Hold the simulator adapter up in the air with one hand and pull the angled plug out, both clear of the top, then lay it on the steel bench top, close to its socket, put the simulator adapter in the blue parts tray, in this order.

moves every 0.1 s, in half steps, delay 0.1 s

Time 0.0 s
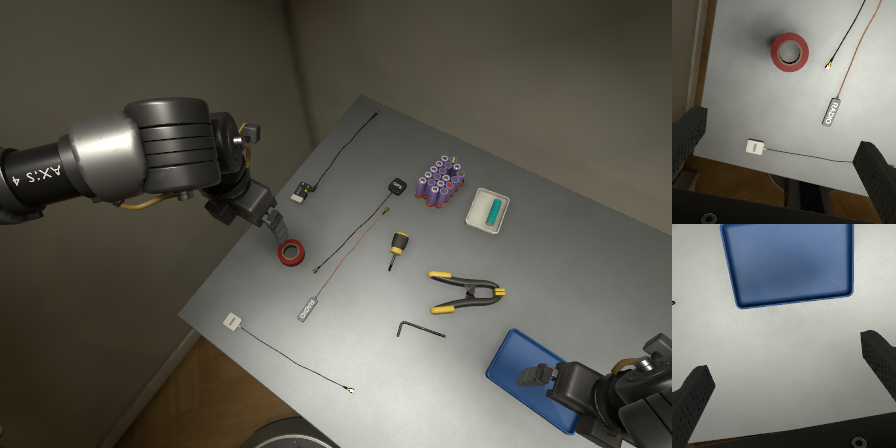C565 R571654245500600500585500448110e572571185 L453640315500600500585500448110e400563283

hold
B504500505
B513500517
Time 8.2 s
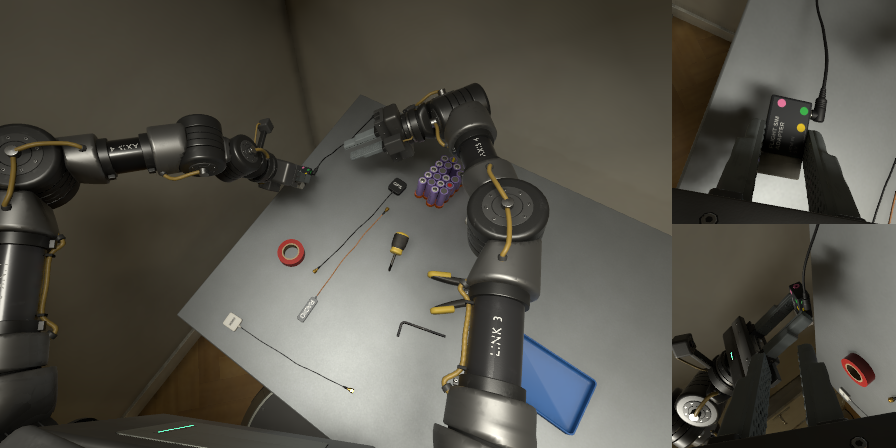C565 R492665369409540493540588476022e548621303 L465681366547583530584469455029e379602321

R441526508 L507466508486502473500
R443524506e468520506 L506476506489502481500
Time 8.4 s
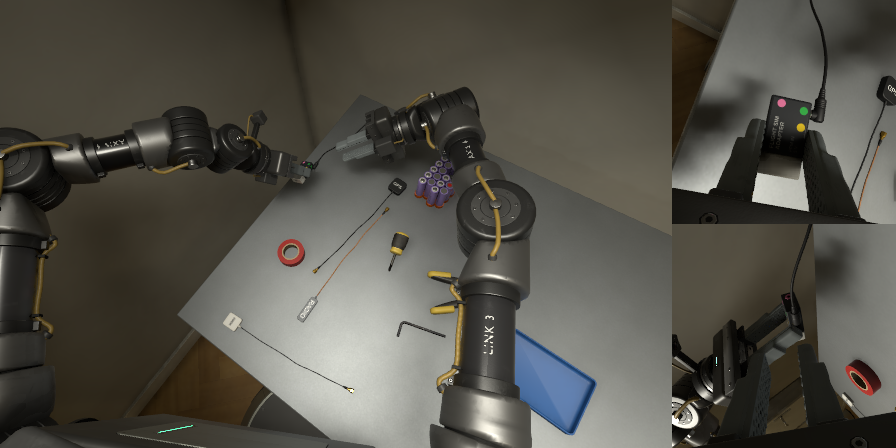C565 R486668370408539493540588476022e544623304 L466678367555579525580458456029e375604320

R456520505 L504488502493500490500
R472514504
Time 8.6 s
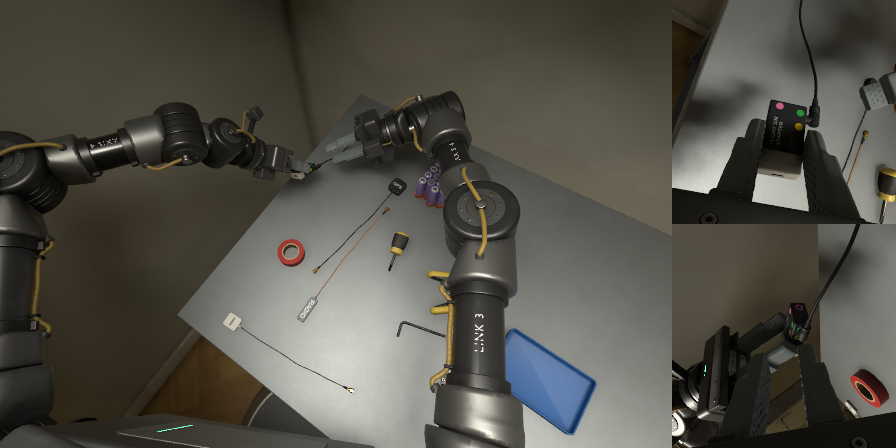C565 R481670371408539493540588476022e541625304 L466676367559578523578454458029e374605320

L502498500
L500498500
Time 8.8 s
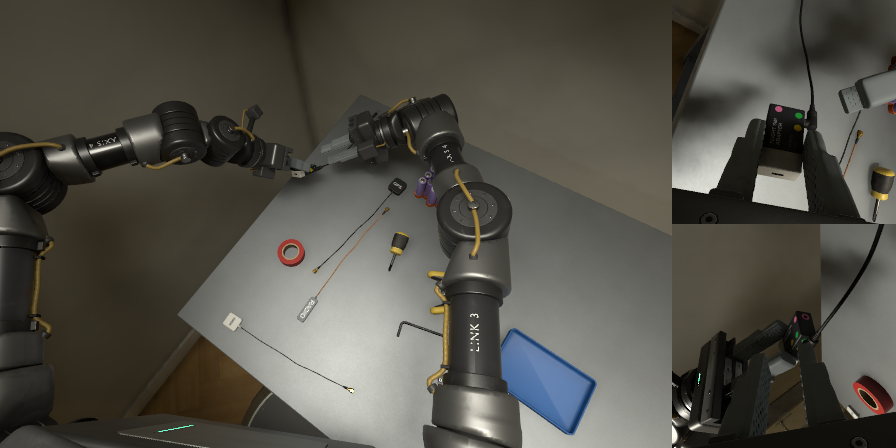C565 R480671371408539493540588476022e540626305 L467676367559577523578453458029e374605320

hold
hold
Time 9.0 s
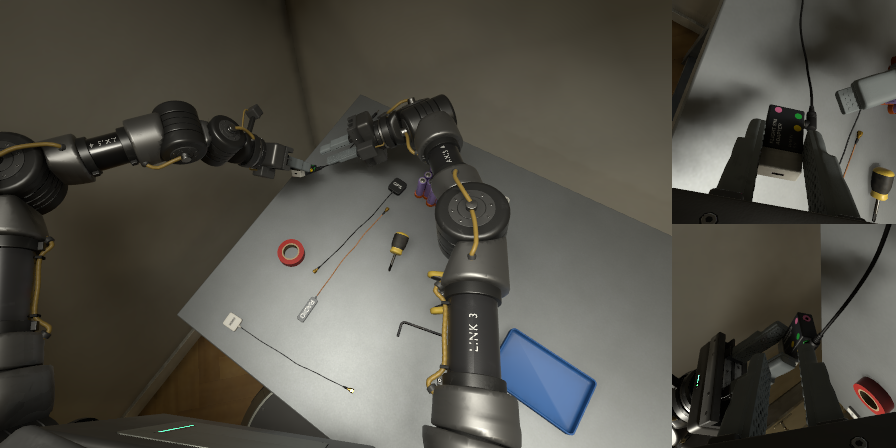C565 R480671371408539493540588476022e540626305 L467676367559577523578453458029e374605320

hold
hold
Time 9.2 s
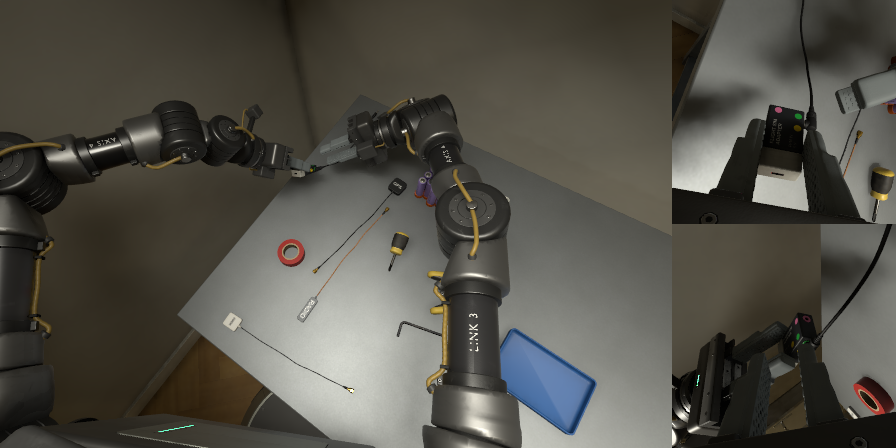C565 R480671371408539493540588476022e540626305 L467676367559578523578453458029e374605320

hold
hold
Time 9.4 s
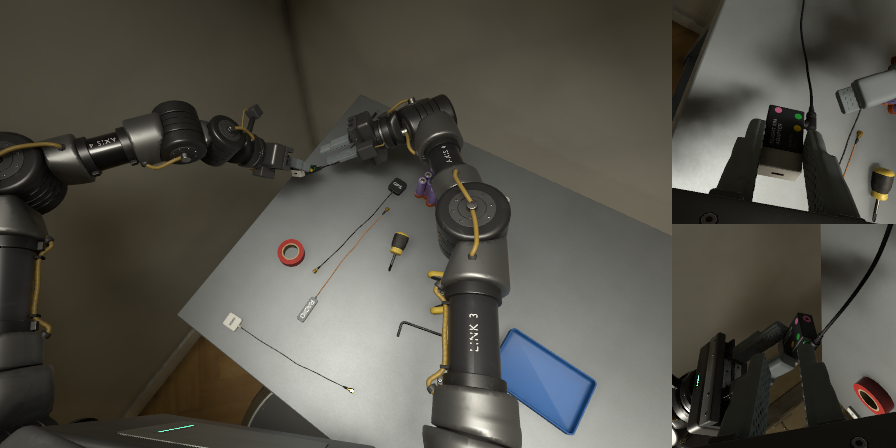C565 R480671371408539493540589476022e540626305 L467676367559578523578453458029e374605320

hold
hold
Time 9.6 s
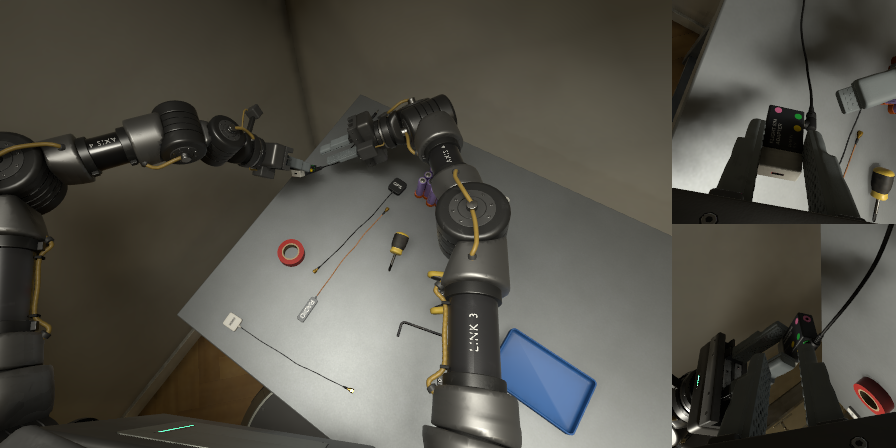C565 R480671371408539493540589476022e540626305 L467676367559578523578453458029e374605320

hold
hold
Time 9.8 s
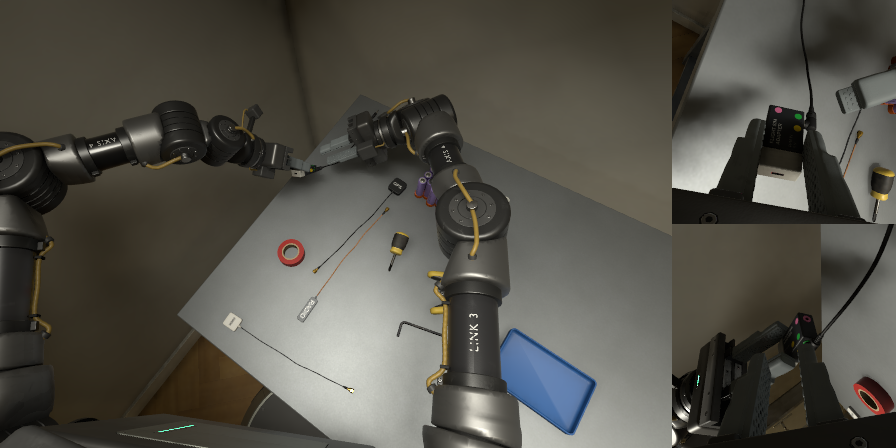C565 R480671371408539493540589476022e540626305 L467676367559578523578453458029e374605320

hold
hold
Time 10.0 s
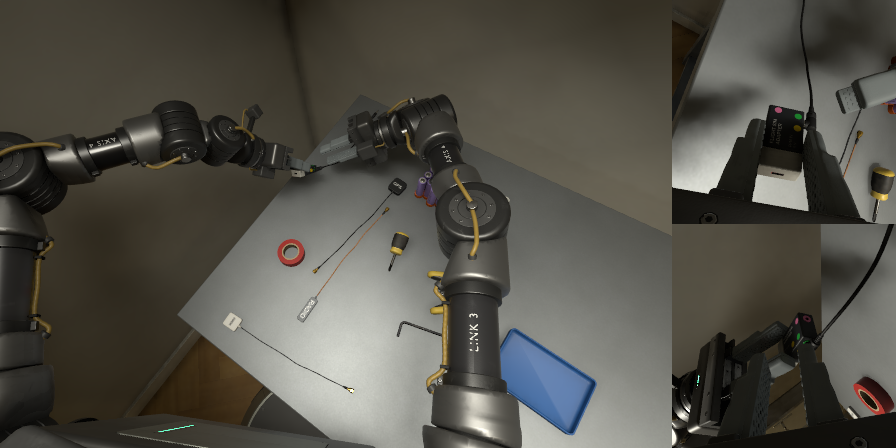C565 R480671371408539493540588476022e540626305 L467676367559578523578453458029e374605320

hold
hold
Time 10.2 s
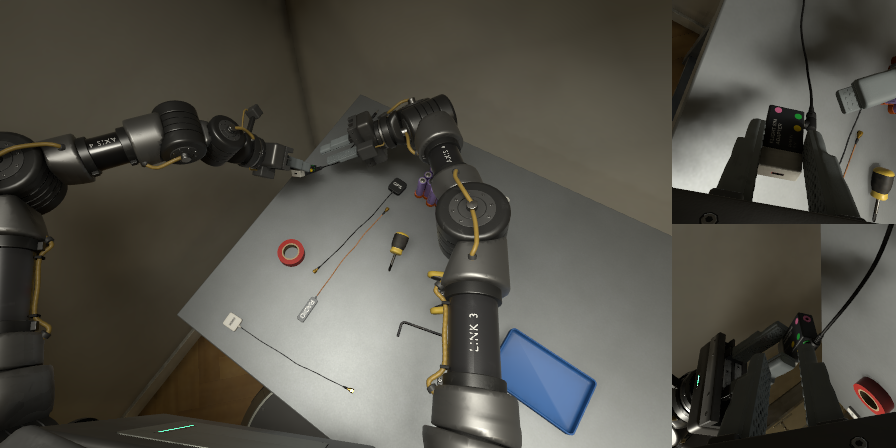C565 R480671371408539493540589476022e540626305 L467676367559578523578453458029e374605320

hold
L498504498504500502500
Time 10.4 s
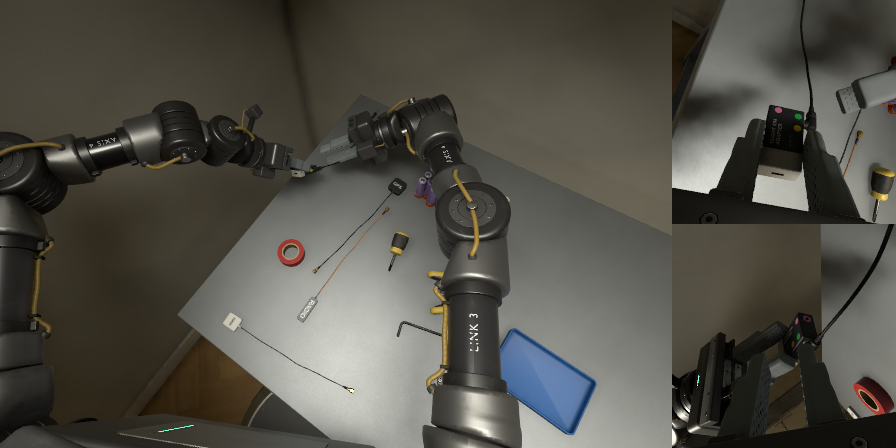C565 R480671371408539493540589476022e540626305 L467676367559578523578453458029e374605320

L498510496510498507500
L496520494519496515500
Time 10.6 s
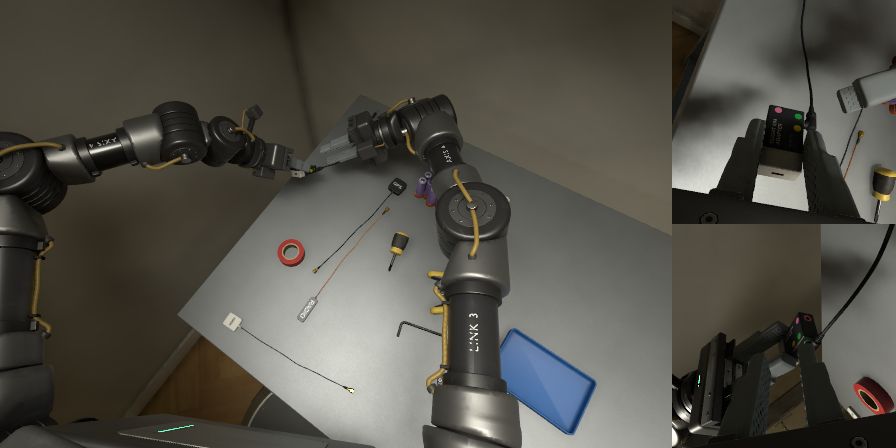C565 R480671371408539493540588476022e540626305 L466677367558578525579456457029e374604320

L494524494525496520500
L493528492529496524500
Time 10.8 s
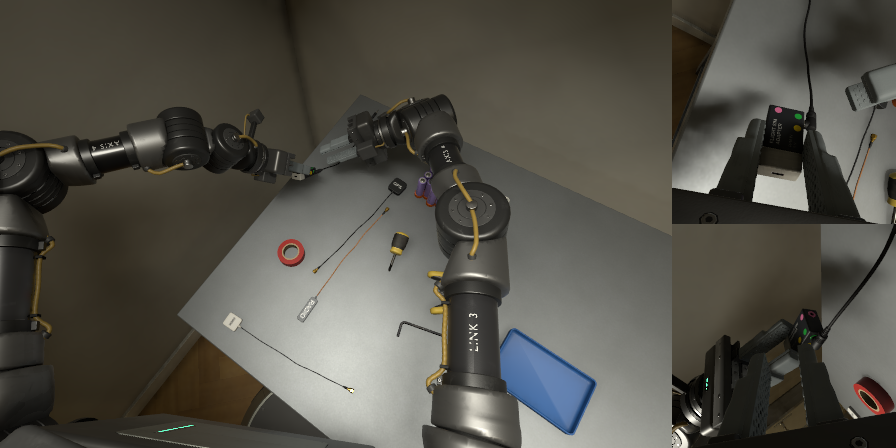C565 R480671371408539493540588476022e540626305 L466679367552579532582464455029e376604320

L493530492528496526500
L493530490530496526500
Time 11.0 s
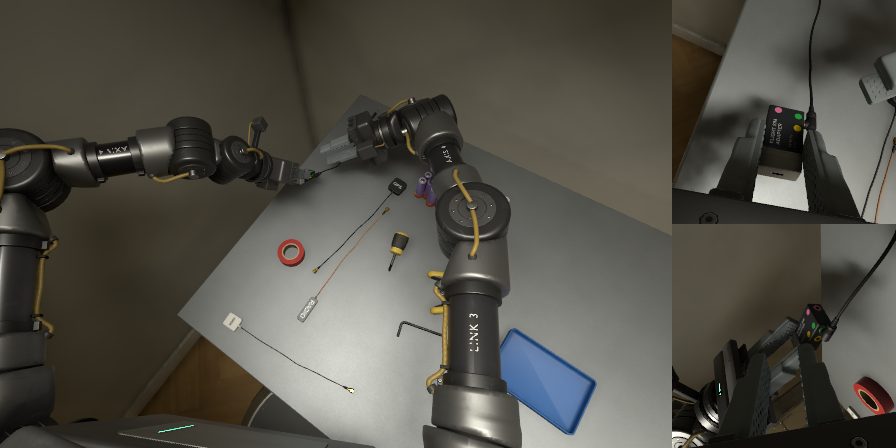C565 R480671371408539493540589476022e540626305 L465682366545580540585476453029e379603321

L493530490531496524500e548494505
L493530492527496520500e546498505
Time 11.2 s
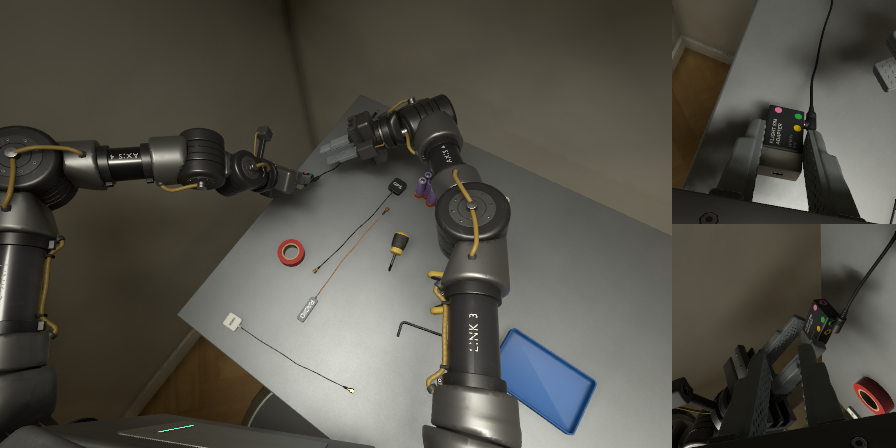C565 R480671371408539493540588476022e540626305 L464685365538578549587488452029e383602321

L492530494521496517500
L494534494509498515500
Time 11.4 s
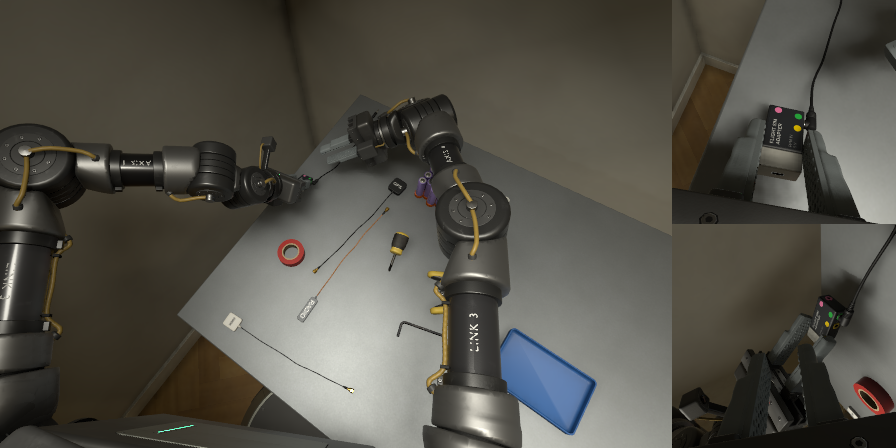C565 R480671371408539493540589476022e540626305 L464688364533577555588496453029e387603322

L496536494495500512500
L495534492483500511500
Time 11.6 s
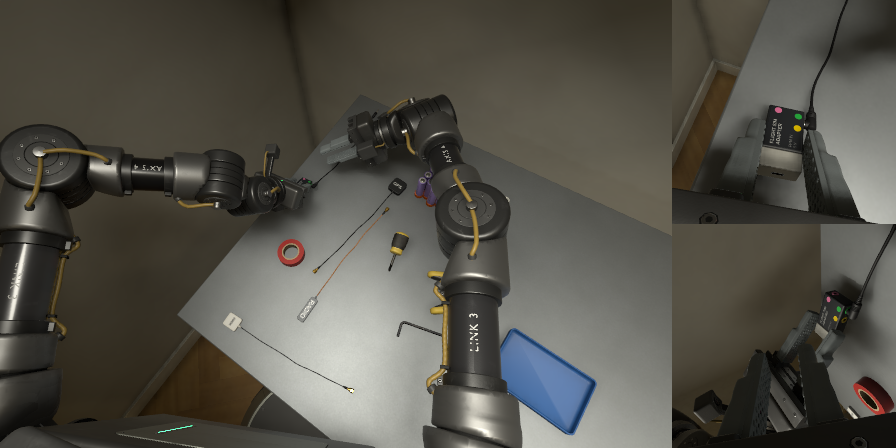C565 R480671371408539493540589476022e540626305 L463692364529578555588500453029e389604322

L495526492479500511500
L495524488479500511500
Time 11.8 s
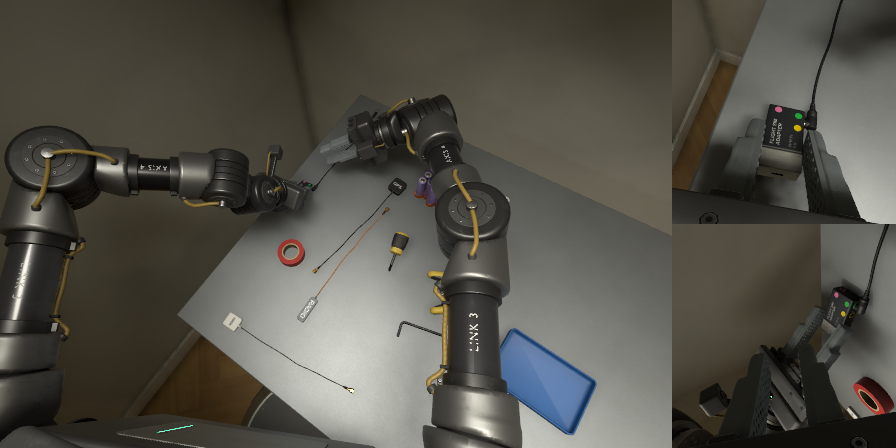C565 R480671371408539493540589476022e540626305 L463693363527582551588500453030e391604322

R500500500 L497522492483500509513
L498516496488500505500
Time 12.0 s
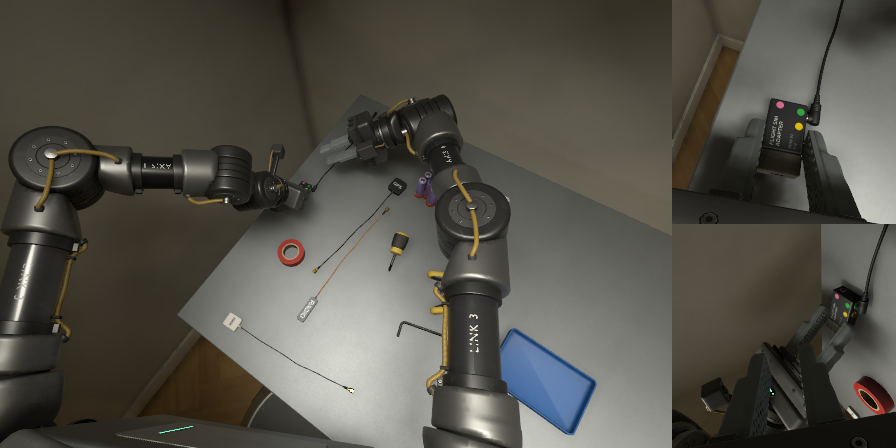C565 R480671371408539493540589476022e540626305 L463694362525584548588500453030e392604322

hold
L500506500
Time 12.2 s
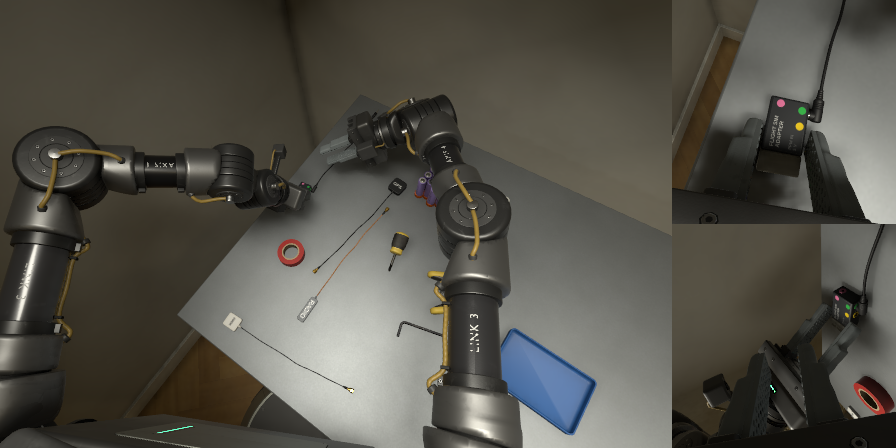C565 R480671371408539493540589476022e540626305 L462696362524586545588500453041e393605322

hold
hold
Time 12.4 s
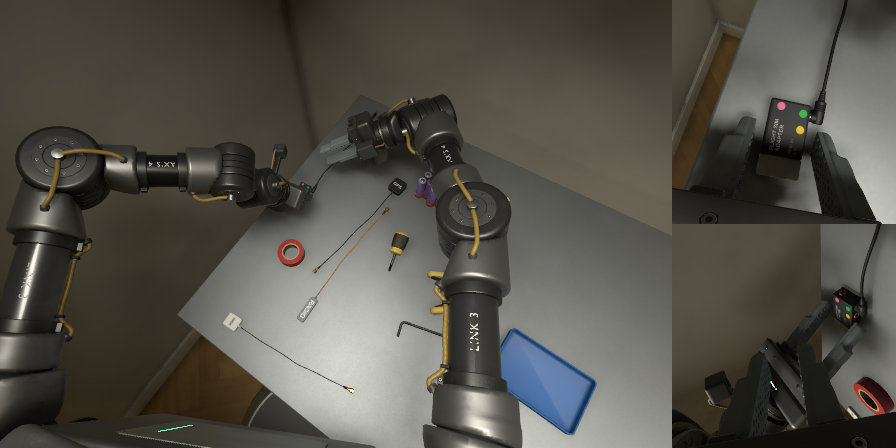C565 R480671371408539493540588476022e540626305 L462696362524587544588500453043e393605322

hold
hold
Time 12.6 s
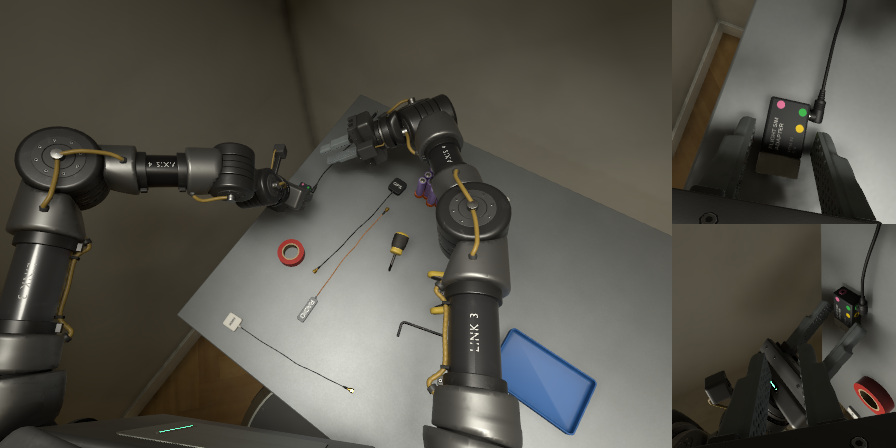C565 R480671371408539493540589476022e540626305 L462696362524587544588500453043e393605322

hold
hold
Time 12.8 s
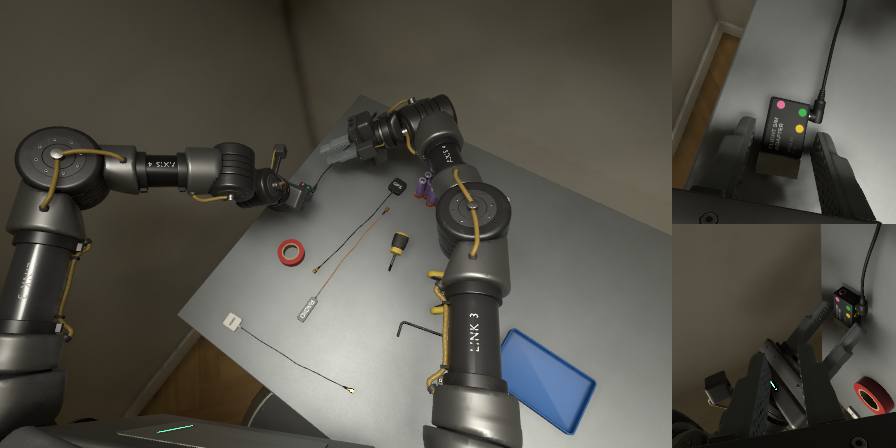C565 R480671371408539493540589476022e540626305 L462696362524587544588500453043e393605322

hold
L498502496
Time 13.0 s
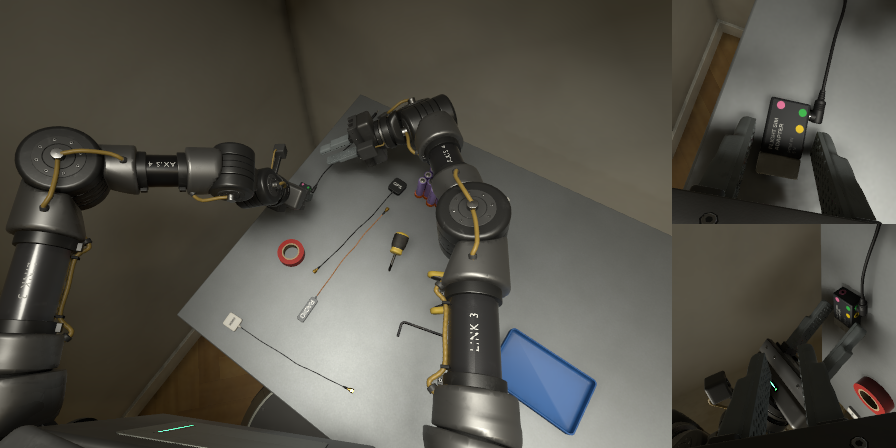C565 R480671371408539493540589476022e540626305 L462696362524587544588500453043e393605322

L496504494
L495508492
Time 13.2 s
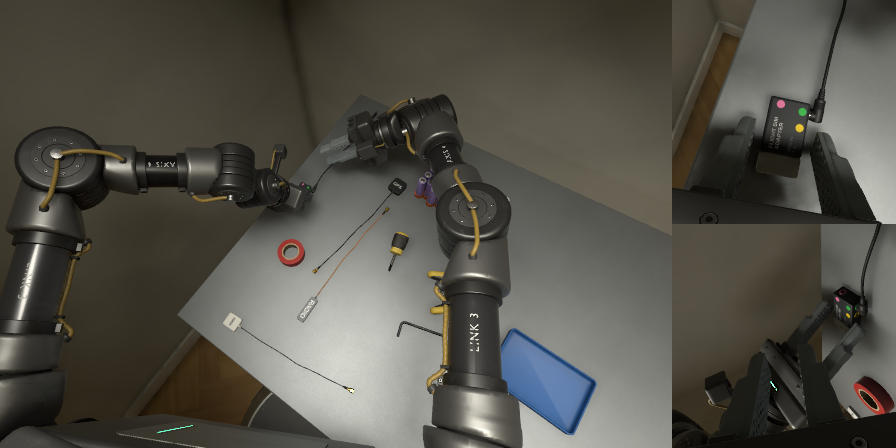C565 R480671371408539493540589476022e540626305 L462696361524587544588500453043e393605322

L497506492500500502500
L498504494
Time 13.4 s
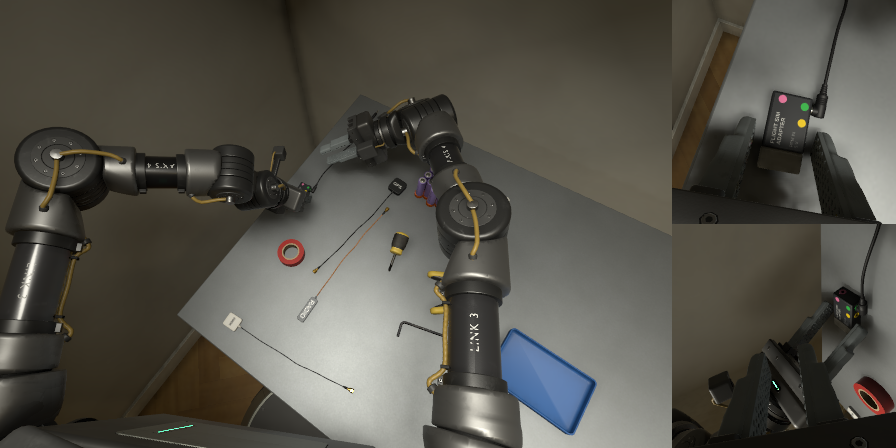C565 R480671371408539493540588476022e540626305 L462697361524587544588500453043e392606322

hold
hold
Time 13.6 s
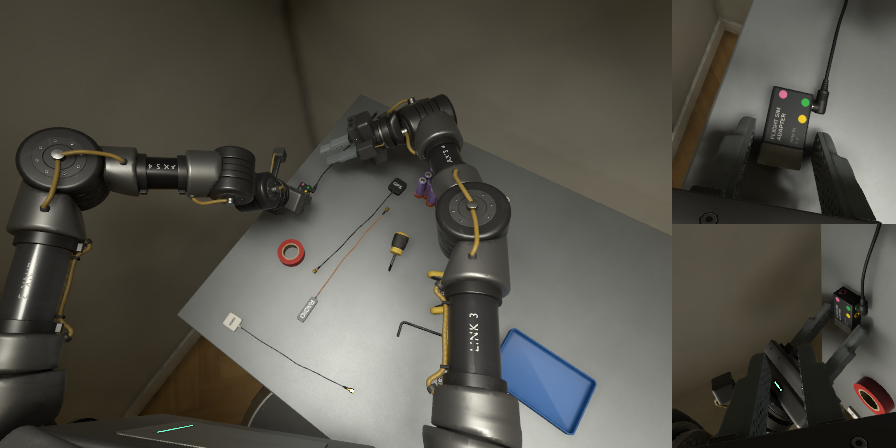C565 R480671371408539493540589476022e540626305 L462697360523587544588500453043e393606322

L500500500500500500460
L500500500500500500460
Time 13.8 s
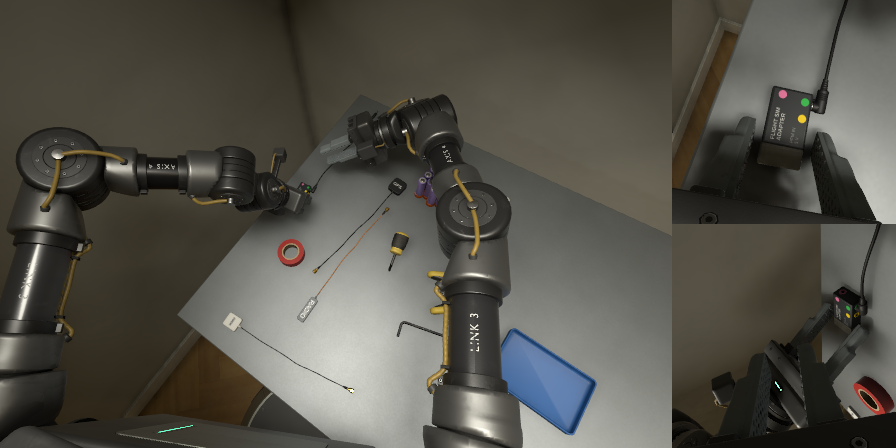C565 R480671371408539493540589476022e540626305 L462697360523587544588500453039e393606322

L500500500500500500461
hold
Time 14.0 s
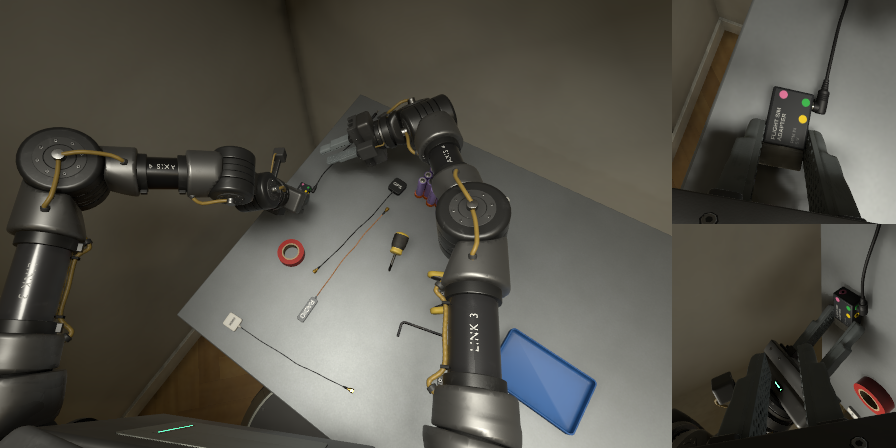C565 R480671371408539493540588476022e540626305 L462697360523587544588500453030e393606322

hold
hold
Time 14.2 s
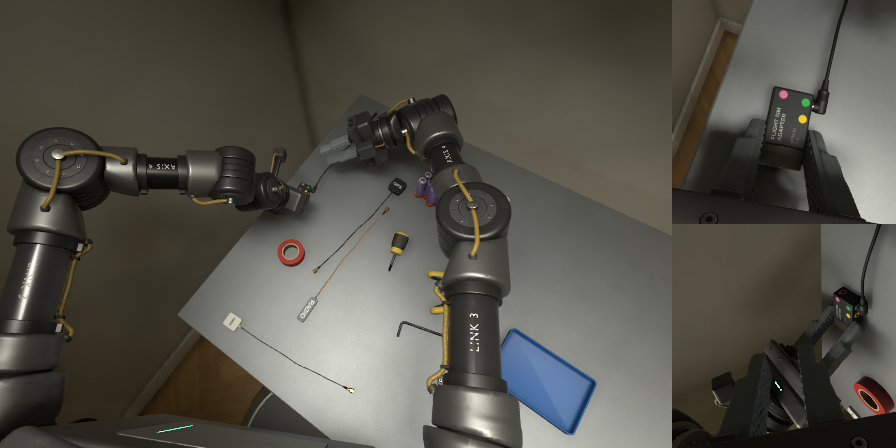C565 R480671371408539493540589476022e540626305 L462697360523587544588500453029e393606322

L500494502
L500484502e500486498
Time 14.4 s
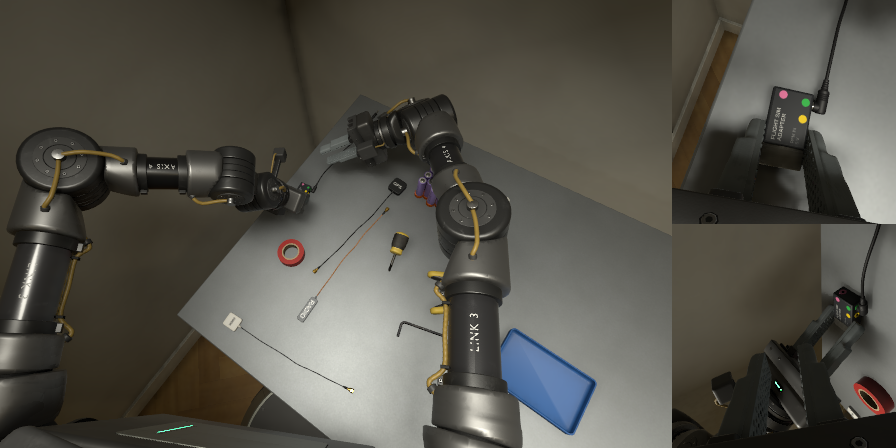C565 R480671371408539493540589476022e540626305 L462697360523587544588500453029e393606322

L502468506498500494500e490478497
L503458508495502490500e476478497
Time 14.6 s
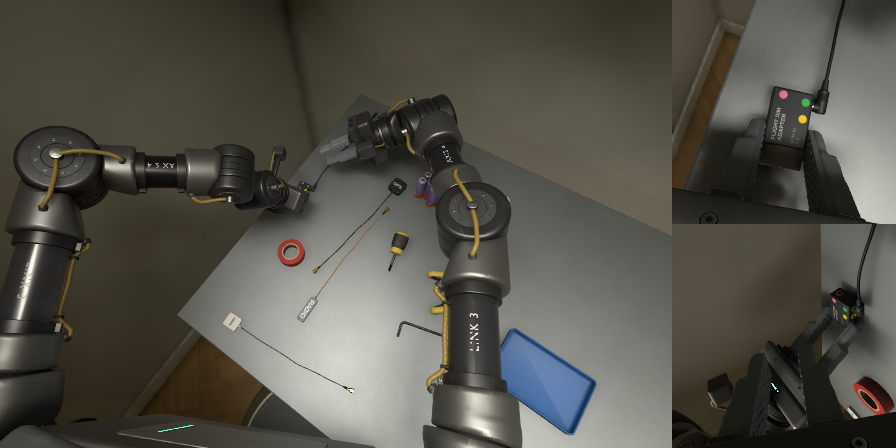C565 R480671371408539493540589476022e540626305 L462695361524587544588499453029e392604322

L507454510489502481500e458482495
L507454510484502473500
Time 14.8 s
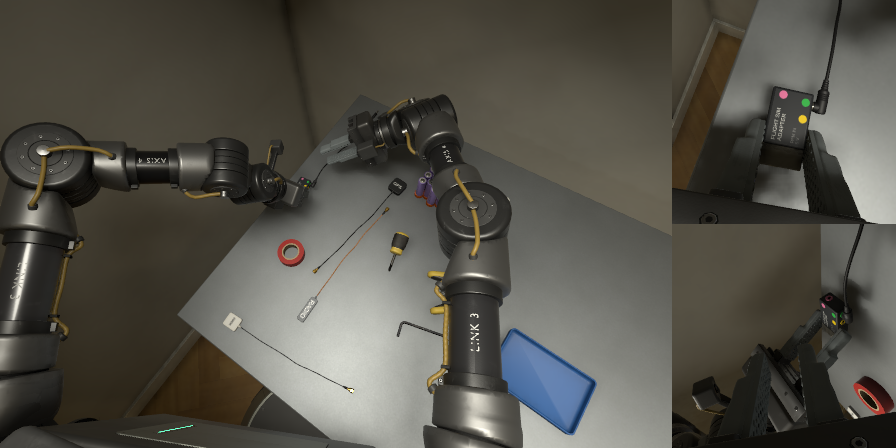C565 R480671371408539493540589476022e540626305 L463690362529587541588493453029e389602322

L511454513482500467500
L511454513480500467500
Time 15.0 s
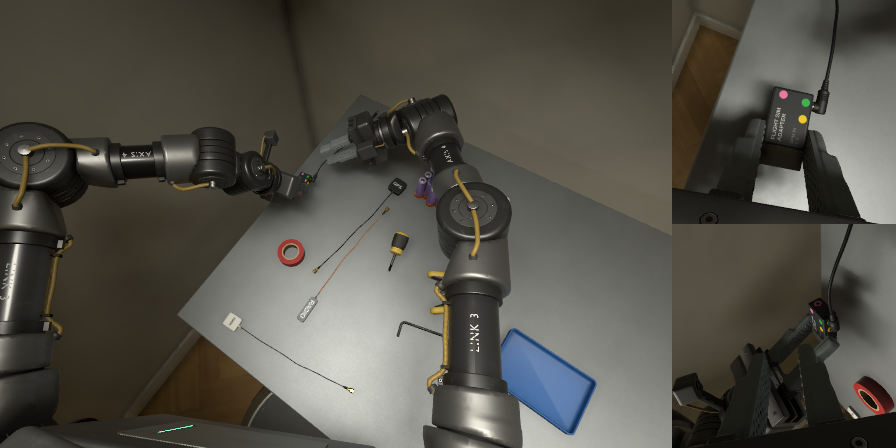C565 R480671371408539493540589476022e540626305 L463686363538585536586481453029e383602321

L511456513480502467500
L509458511482502467500
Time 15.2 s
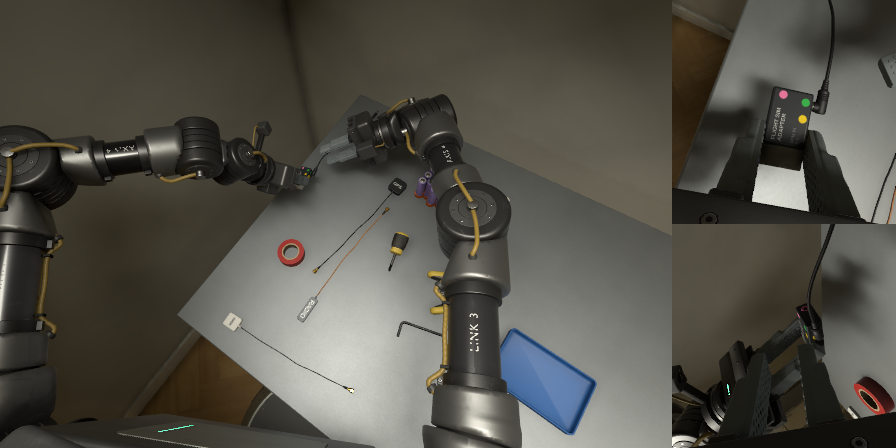C565 R480671371408539493540589476022e540626305 L465681364547583530584469455029e378603321

L507466508486500473500
R498502498 L506474506489500479500
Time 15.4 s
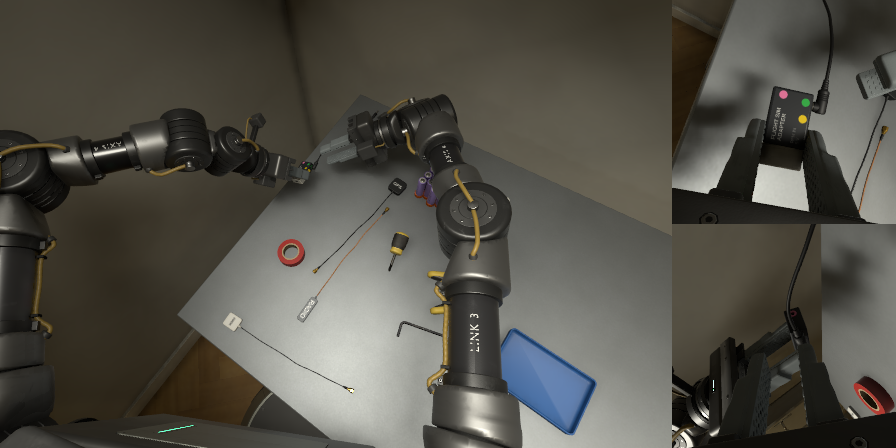C565 R480671371408539493540588476022e540626305 L465678365555579525580458456029e374605320

L504486504
L502494500496500496500
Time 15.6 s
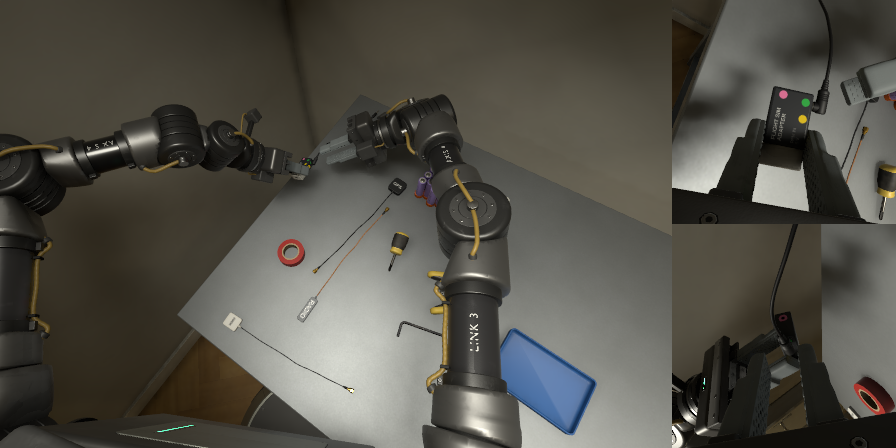C565 R479671371408539493540588476022e540626305 L466676366559578524578454457029e373605320

R502500498
L500500500500500500500
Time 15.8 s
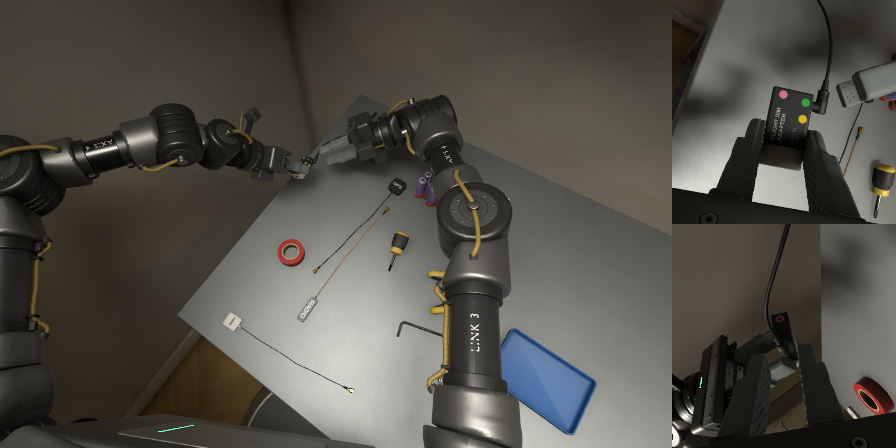C565 R479671371408539493540589476022e540626305 L466676366559577523578453458029e372606320

hold
hold
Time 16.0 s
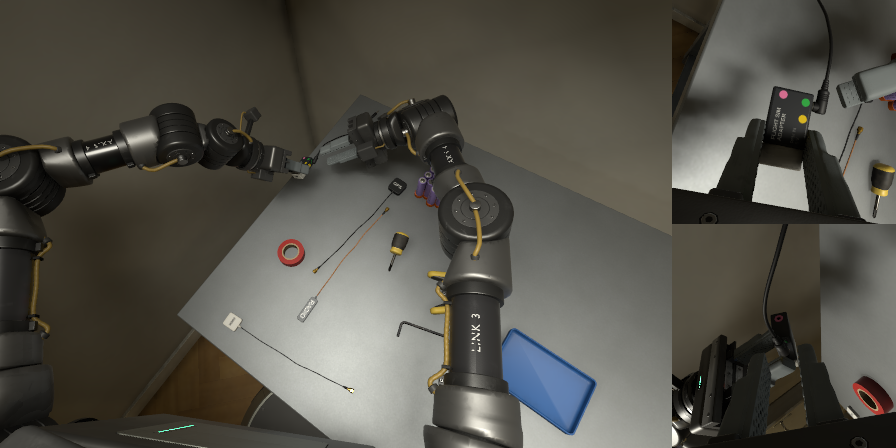C565 R480671371408539493540589476022e541626304 L466676366559577523578453458029e372606320

hold
hold
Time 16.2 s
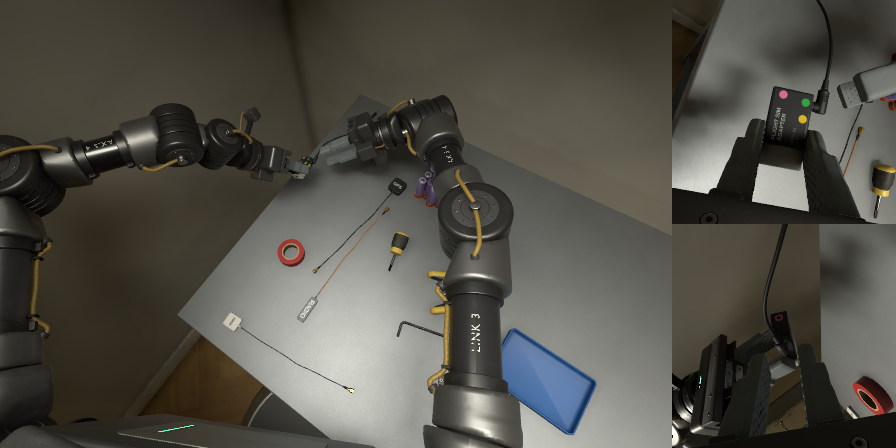C565 R480671371408539493540589476022e541626304 L466676366559577523578453458029e372606320

hold
hold
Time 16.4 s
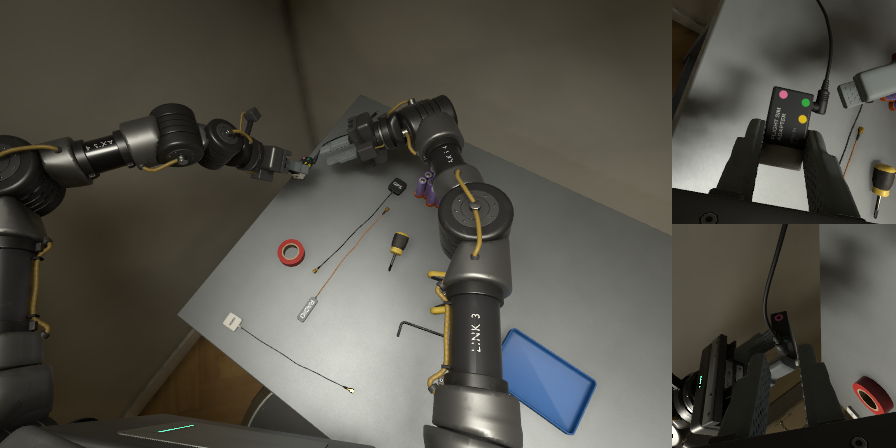C565 R480671371408539493540589476022e541626305 L466676366559577523578453458029e372606320

hold
hold
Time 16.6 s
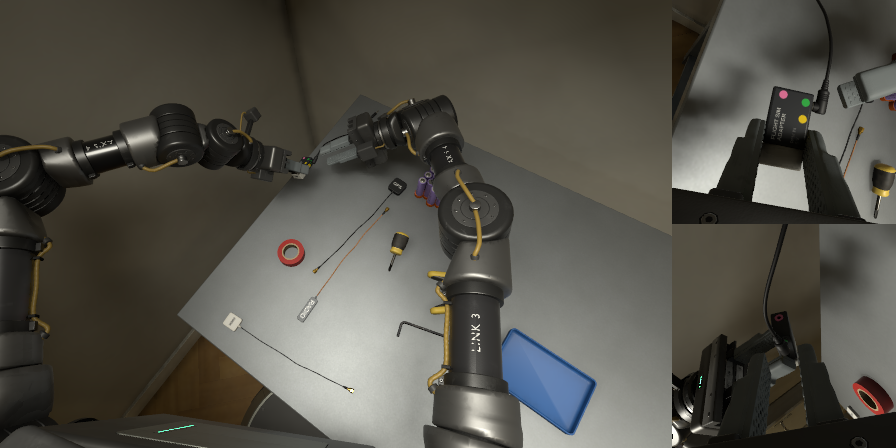C565 R480671371408539493540588476022e541626305 L466676366559577523578453458029e372606320

hold
R494502500
